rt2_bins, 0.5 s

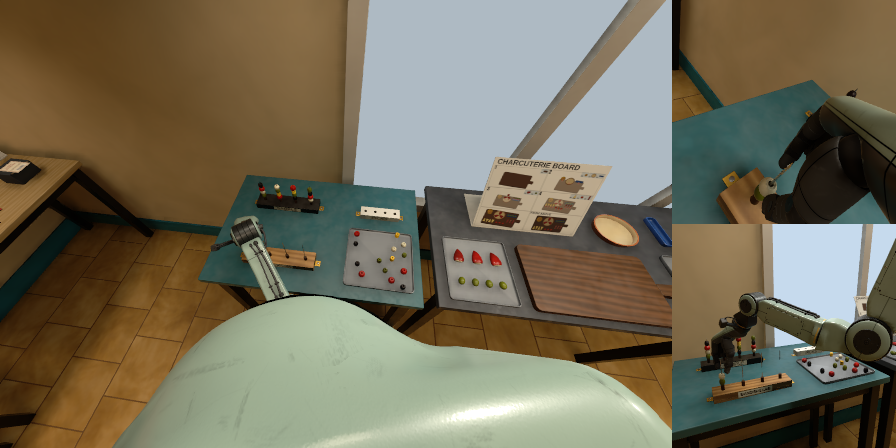R 650 141 119, 1 14 -99, 100 -2 0, 21, tips 20 28 148, 20 82 150, 8 54 80, -13 49 72. Base. Camera 98 -24 927, 53 -19 -83, -34 -94 0

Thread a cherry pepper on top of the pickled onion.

0 94 61 161 128 128 128 205 128 128 128 128 128 128 127 128 131 128 127 133 128 128 128
